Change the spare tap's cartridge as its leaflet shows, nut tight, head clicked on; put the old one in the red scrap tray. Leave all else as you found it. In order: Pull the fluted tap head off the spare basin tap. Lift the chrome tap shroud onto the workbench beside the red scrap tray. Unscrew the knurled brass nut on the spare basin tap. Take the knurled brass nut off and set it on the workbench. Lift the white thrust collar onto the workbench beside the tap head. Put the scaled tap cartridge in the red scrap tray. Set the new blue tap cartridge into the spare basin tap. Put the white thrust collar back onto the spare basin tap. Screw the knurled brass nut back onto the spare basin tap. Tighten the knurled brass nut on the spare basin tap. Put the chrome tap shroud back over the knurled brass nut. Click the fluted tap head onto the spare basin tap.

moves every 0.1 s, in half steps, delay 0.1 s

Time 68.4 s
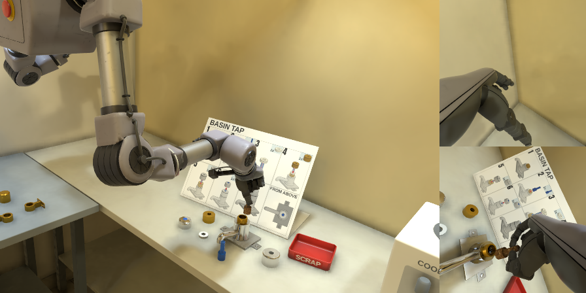C521 R534636498531595497509500600001t515534608i522554610m505544564r488542556l473539552e459577421 L403561658544587523529510405096t515512623i526395624m505394625r484394622l460398603e341568574

R593522473500514500500
R596526470500516500500
R599526469500516500500
R601526469500516500500
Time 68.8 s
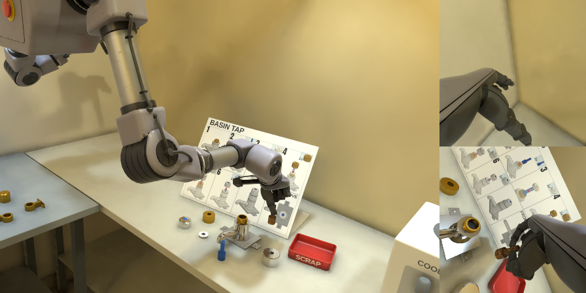C521 R553640492530595494520500598001t515534608i522554610m505545563r488542556l472539552e472574423 L403561658544587523529510405096t515512623i526395624m505394625r484394622l460398603e341568574

R599524469499516497500
R594524470499516497500
R578522475498512499500
R561516483500510500500
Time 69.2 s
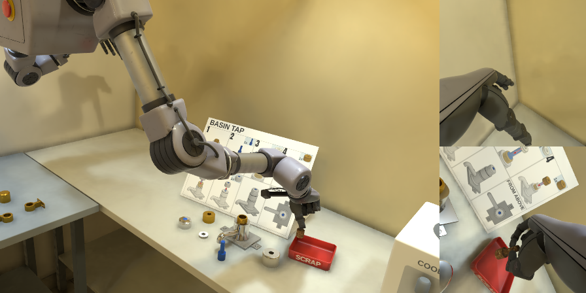C521 R573646485529595491530500595001t515534608i522554610m505545563r488542556l472539552e484572431 L403561658544587523529510405096t515512623i526395624m505394625r484394622l460398603e341568574

R542512487
R524508491498504499500
R516504494
R509502500
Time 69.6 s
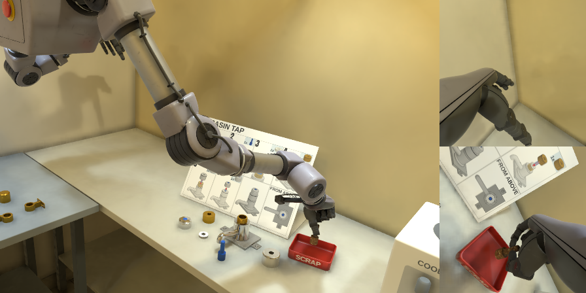C521 R581648482529595489534500594001t515534608i522554610m505545563r488542556l472539552e491570437 L403561658544587523529510405096t515512623i526395624m505394625r484394622l460398603e341568574

R505500498501502498500
hold
hold
hold
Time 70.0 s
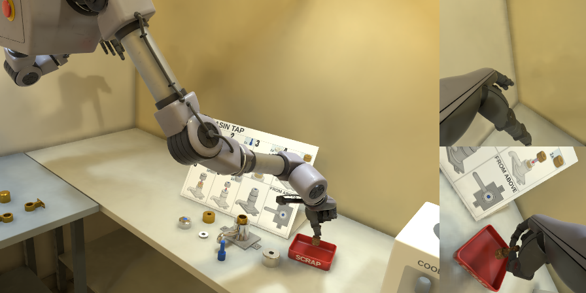C521 R582648482529595489535500594001t515534608i522554610m505545563r488542556l472539552e492570438 L403561658544587523529510405096t515512623i526395624m505394625r484394622l460398603e341568574

hold
hold
R499512502
R499524502
R499536502
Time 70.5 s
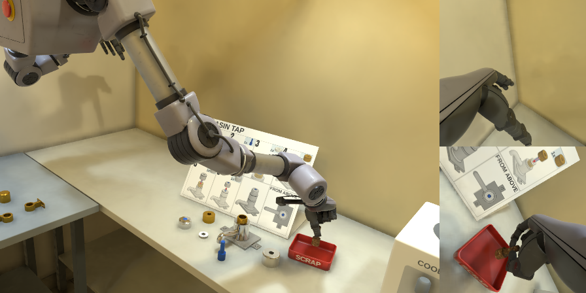C521 R582650482529595489535500594001t515534608i522554610m505545563r488542556l472539552e492570439 L403561658544587523529510405096t515512623i526395624m505394625r484394622l460398603e341568574

R498540499t502507498i500492495l500501499
R500536500t501502499i500497498l500501500
R500524500t500499500i500501500l500499500
R500512500l500499501
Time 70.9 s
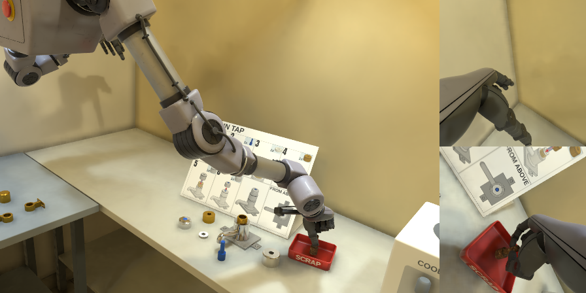C521 R582657482529595489535500594002t515533608i522555610m505545563r488542556l472540551e495569446 L403561658544587523529510405096t515512623i526395624m505394625r484394622l460398603e341568574

Rt500499500i500501500
Rt500499500i500501500
Rt500497500i500503500
Rt500493500i501508500m500499503r500499503l500499502
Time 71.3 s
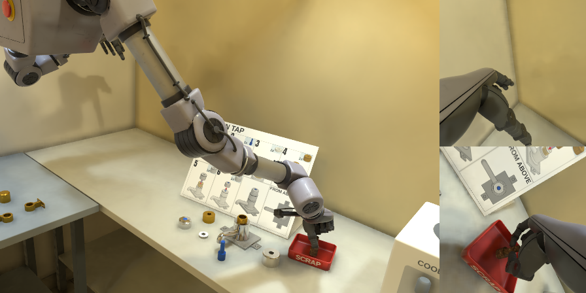C521 R582658482529595489535500594003t515532608i522556610m505545563r488542556l472539552e495569446 L403561658544587523529510405096t515512623i526395624m505394625r484394622l460398603e341568574

Rt500491501i501511499m500500506r500499505l500499504
Rt500494500m500500506r500499506l500499505
Rt500498500m500500506r500499506l500499505
R500498500t500501500m500499505r500499505
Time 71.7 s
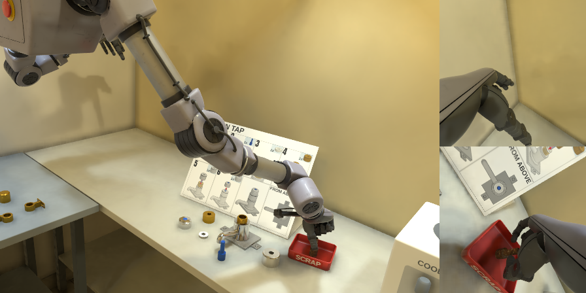C521 R582658482529595489535500594017t515524609i523567609m505544569r489541561l473538556e495569446 L403561658544587523529510405096t515512623i526395624m505394625r484394622l460398603e341568574

R501488498l500500502
R501476498t500501500m500500502r500500502
R498458499m500500501
R492450498
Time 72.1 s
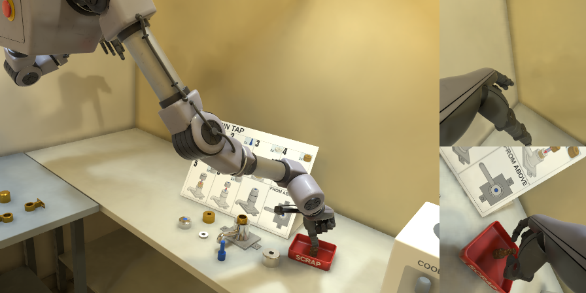C521 R582654482529595489535500594016t515525609i523568609m505543573r489540566l473538559e494569444 L403561658544587522529510405096t515512623i526395624m505394625r484394622l460398603e341568574

R474460494501506503500
R452476493504514506500
R426490489506522510500
R408498485510526511500
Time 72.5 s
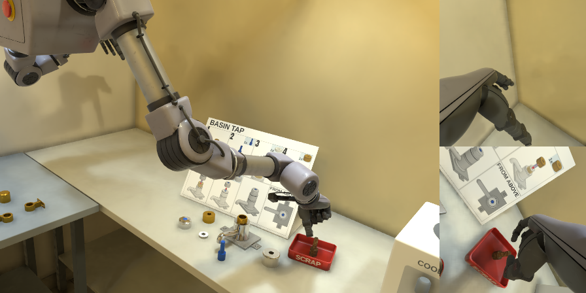C521 R575647481526596489541499591015t515525609i523568609m505543574r489540566l473538559e487571433 L403561658544587522529510405096t515512623i526395624m505394625r484394622l460398603e341568574

R398502482510528511500
R393502482510530511500
R392502484510530511500
R395502483510528511500
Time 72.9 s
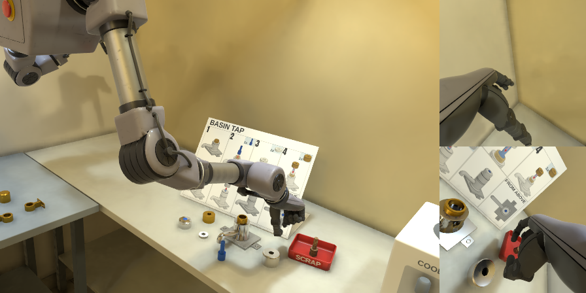C521 R553647478516598491559498580015t515525609i523568609m505543574r489540566l473538559e472573419 L403561658544587522529510405096t515512623i526395624m505394625r484394622l460398603e341568574

R395502483510528511500
R395502483510530511500
R399502483508528511500
R408502483508526511500
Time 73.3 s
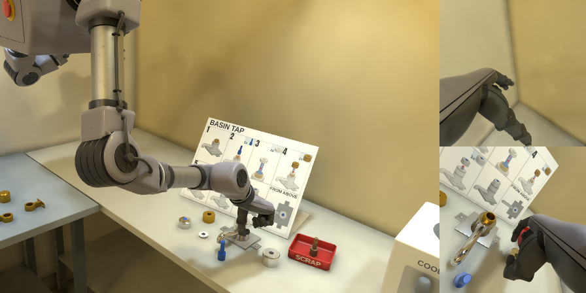C521 R531647474507600496575498566015t515525609i523568609m505543574r489540566l473538559e455572411 L403561658544587522529510405096t515512623i526395624m505394625r484394622l460398603e341568574

R426502487506520510500
R444502491506516507500
R467500495505510504500
R478500496
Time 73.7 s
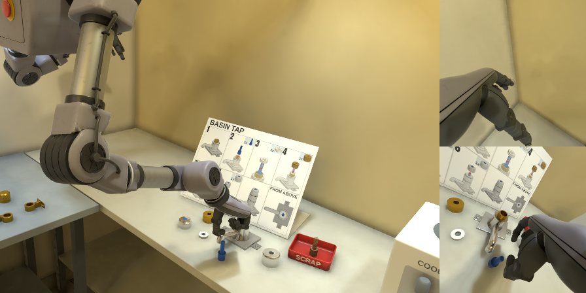C521 R517647472501600499584499555015t515525609i523568609m505543574r489540566l473538559e441570407 L403561658544587522529510405096t515512623i526395624m505394625r484394622l460398603e341568574

R488502497501502503500
R494502499
hold
hold
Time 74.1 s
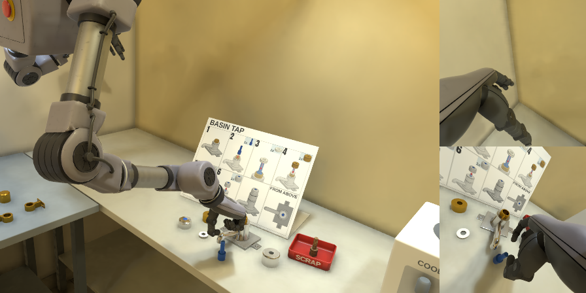C521 R514647472500600500584500554015t515525609i523568609m505543574r489540566l473538559e438570407 L403561658544587523529510405096t515512623i526395624m505394625r484394622l460398603e341568574

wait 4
R503510499t500501500i500499501
R504524497t500502499i500499500
R504540497t501505498i500495498m500500498r500500498l500500499
R504550497t500502500i500497500m500500501r500499500l500500501
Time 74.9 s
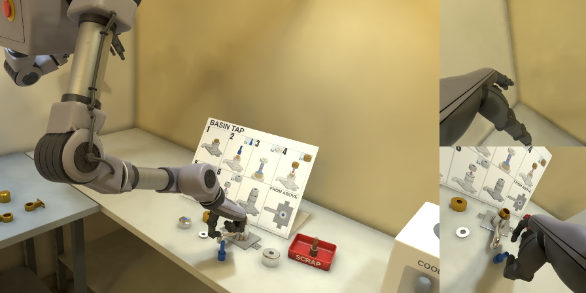C521 R515649471500600500584500554014t515526608i523567610m505543574r489540566l473538559e439570408 L403561658544587523529510405096t515512623i526395624m505394625r484394622l460398603e341568574

R501544498t500503501i500496501m500500501r500500501l500500501
R500532500i500497501r500500501
R500516500t500503500i500495500
Rt500503500i500495500
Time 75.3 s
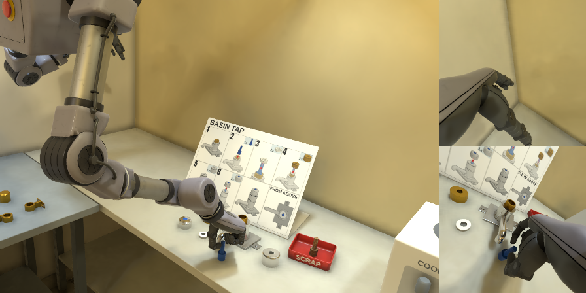C521 R515658471500600500584500554008t516529609i522562610m505543574r489540566l473538560e439573412 L403561658544587523529510405096t515512623i526395624m505394625r484394622l460398603e341568574

Rt500503500i500495500
Rt500503500i500495500
Rt500503500i500495500
Rt500500499i500499499
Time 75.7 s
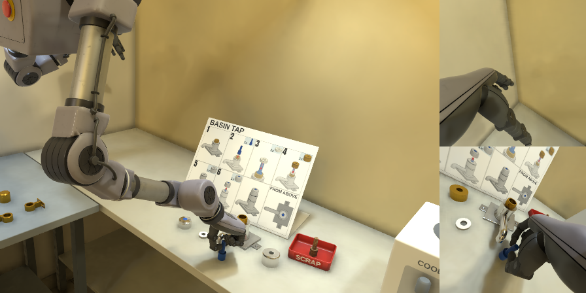C521 R515659471500600500584500554002t516532609i522556610m505543574r489540566l473538560e439573413 L403561658544587523529510405096t515512623i526395624m505394625r484394622l460398603e341568574

Rt501504497i500497497m500500499r500500499l500500499
Rt501508496i499494495m500500497r500500497l500500497
Rt501510496i499492495
R500500500t501508497m500500497r500500497l500500497
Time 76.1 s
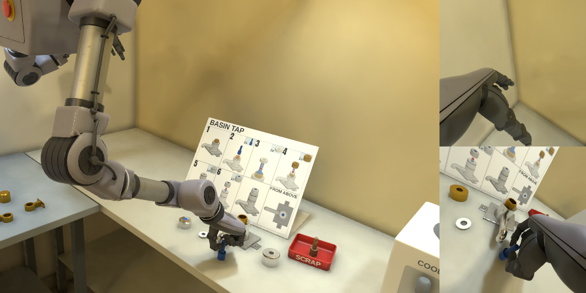C521 R515659471500600500584500554001t515533607i522555609m505543573r489540565l473538559e439573413 L403561658544587523529510405096t515512623i526395624m505394625r484394622l460398603e341568574

R500498500t502509496i499491495m500500497r500500497l500500498
R500488500i499490495m500500497l500500498
R500476500m500500497r500500497l500500498
R500466500m500500497l500500498
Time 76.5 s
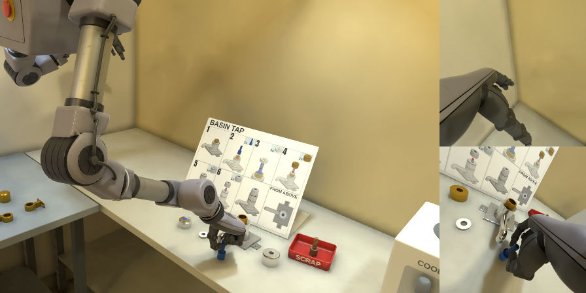C521 R515658471500600500584500554000t515534608i522555609m505543569r489540561l473538556e439573412 L403561658544587523529510405096t515512623i526395624m505394625r484394622l460398603e341568574

R500458500m500500497r500501497l500501498
R500454500
R500456500m500500497r500501498l500501498
R500454500
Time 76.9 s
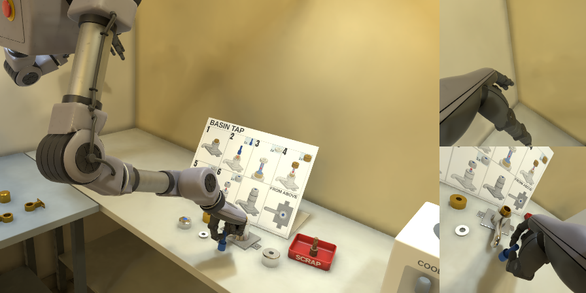C521 R515650471500600500584500554000t515534608i522555609m505543566r488541558l473539553e439570408 L403561658544587522529510405096t515512623i526395624m505394625r484394622l460398603e341568574

R502454501
R506458510m500501499r500501499l500501499
R513460524
R527466550
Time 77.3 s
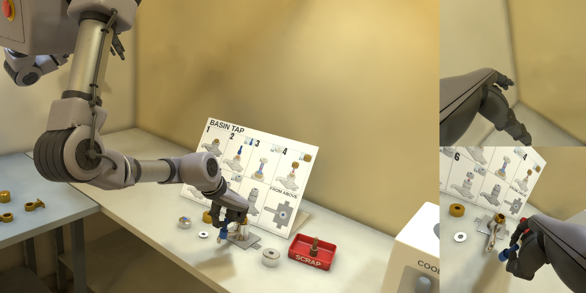C521 R516640472500600500584500554001t515534608i522555609m505544563r488542557l472539552e441568403 L403561658544587522529510405096t515512623i526395624m505394625r484394622l460398603e341568574

R539474572
R545490586
R546504584
R536512568
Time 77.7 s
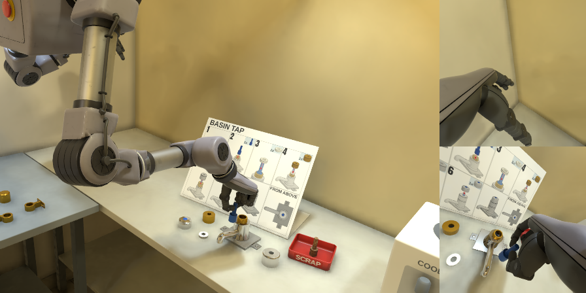C521 R523635485500600500584500554001t515534608i522555609m505544563r488542556l472540551e445575415 L403561658544587523529510405096t515512623i526395624m505394625r484394622l460398603e341568574

R527512550
R516512532
R510508520
R505504509
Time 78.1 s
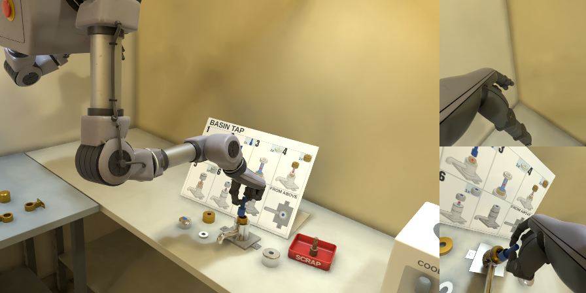C521 R529638497499600500584500554001t515534608i522555609m505544563r488542556l472540551e448581430 L403561658544587523529510405096t515512623i526395624m505394625r484394622l460398603e341568574

R503502504
R502500501
hold
hold
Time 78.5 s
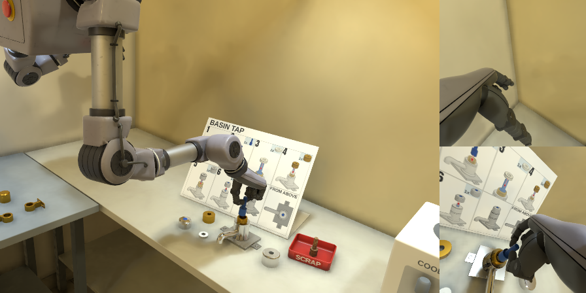C521 R530638498500600500584500554001t515534608i522555609m505544563r488542556l472540551e448581431 L403561658544587523529510405096t515512623i526395624m505394625r484394622l460398603e341568574

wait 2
R500502500502500496500
R498504499503500493500
R496506498507500490500
R496506498508500488500
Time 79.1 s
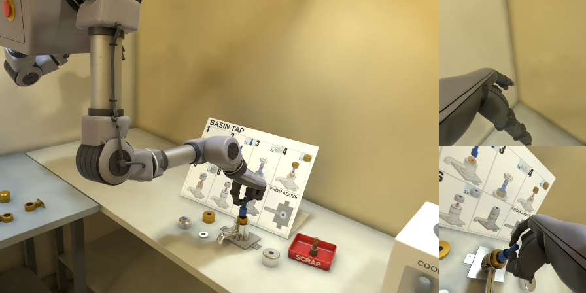C521 R530639498503600502584496554001t515534608i522555609m505544563r488542556l472540551e447581431 L403561658544587523529510405096t515512623i526395624m505394625r484394622l460398603e341568574

R498508499506500492500
R498510499503500495500
R500510500
R500510500
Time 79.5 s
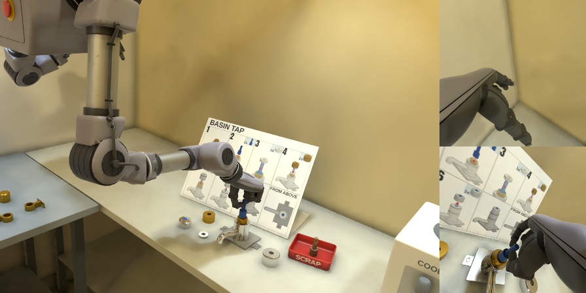C521 R529640498509599505584490554001t515534608i522555609m505544563r488542556l472540551e445581430 L403561658544587523529510405096t515512623i526395624m505394625r484394622l460398603e341568574

hold
Rt503509497i499490494m500501500r500501500
hold
hold
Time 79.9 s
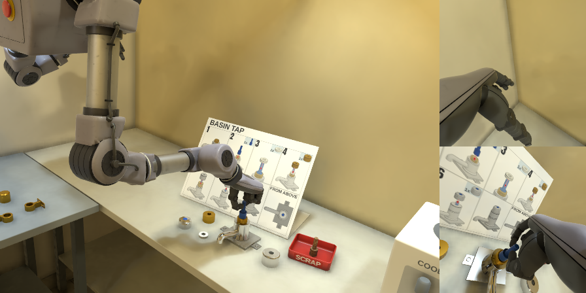C521 R530641498509599505584490554001t515533608i522555610m505545563r488543556l472540551e444581430 L403561658544587523529510405096t515512623i526395624m505394625r484394622l460398603e341568574

R500510500
R500518500t502507497i499492495
R500520500t501502499i500497498
R500516500t500499500i500501500
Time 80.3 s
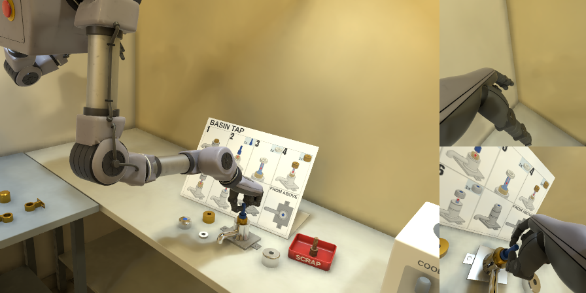C521 R530644498509599505584490554001t515533608i522555610m505545563r488543556l472540551e444581431 L403561658544587523529510405096t515512623i526395624m505394625r484394622l460398603e341568574

R500510500
R500504500t500499500i500501500
Rt500499500i500501500
Rt500497500i500503500
Rt500493500i501509500m500499503r500499503l500499502
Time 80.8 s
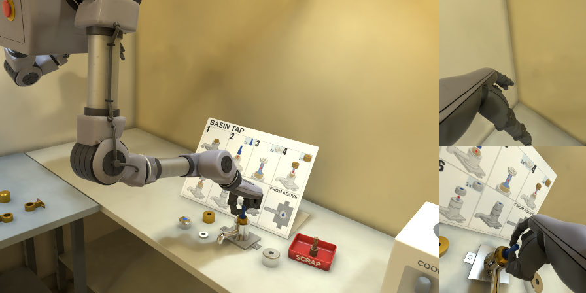C521 R530646498509599505584490554005t515531608i522557610m505545563r488543556l472540551e445581432 L403561658544587523529510405096t515512623i526395624m505394625r484394622l460398603e341568574

Rt500493500i501510500m500498507r500498506l500499504
Rt501496500m500498507r500497507l500499504
Rt501500500i500503500m500500507r500498506l500499505
R500498500t500501500m500500505r500499504l500499504
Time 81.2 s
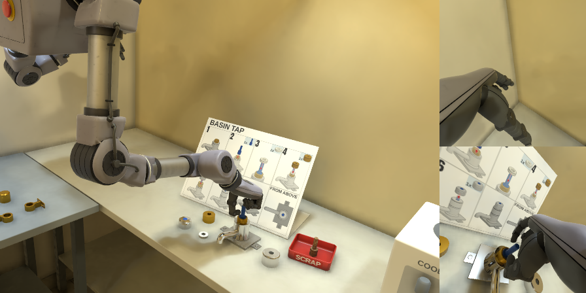C521 R530646498509599505584490554015t516525608i523567610m505543570r489540562l473539555e445581432 L403561658544587523529510405096t515512623i526395624m505394625r484394622l460398603e341568574

R500488500l500499504
R500474500
R498460499r500500501
R496454500t500498500i500502500
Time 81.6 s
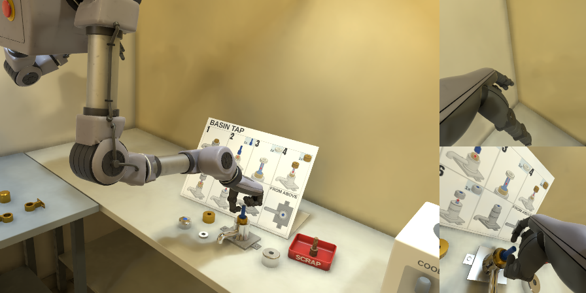C521 R530642498509599505584490554014t515526608i523567610m505543574r489540565l473538560e444581431 L403561658544587523529510405096t515512623i526395624m505394625r484394622l460398603e341568574

R491468500499496502500t500495500i500505500
R488488501499488502500t500492501i501508500
R480506499497478501500t500492500i501508500
R472518498497470501500
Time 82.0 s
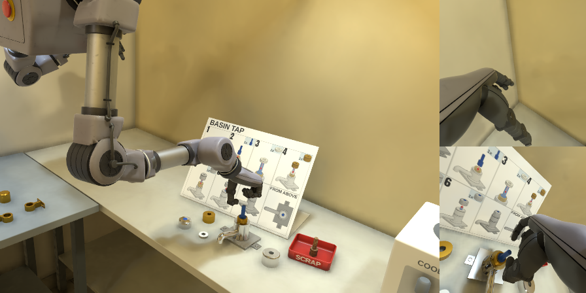C521 R527637498508600505581491558023t515520609i523573610m505543574r489540566l473538560e444580428 L403561658544587523529510405096t515512623i526395624m505394625r484394622l460398603e341568574

R465528499496466503500i500502500
R462532500496464503500
R461534499498462504500
R461534497498464504500
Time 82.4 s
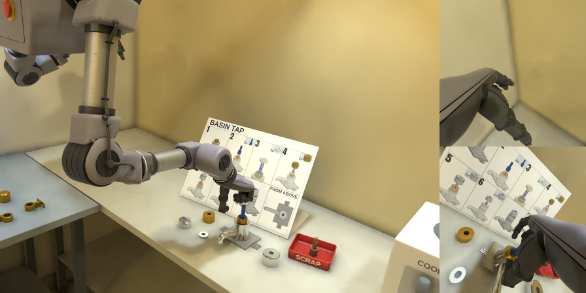C521 R520643498506600504564493577028t515516608i524577610m505543574r489540566l473538560e443579425 L403561658544587523529510405096t515512623i526395624m505394625r484394622l460398603e341568574

R463534498496464503500
R462534500496462503500
R461534499496462503500
R461534497496462503500
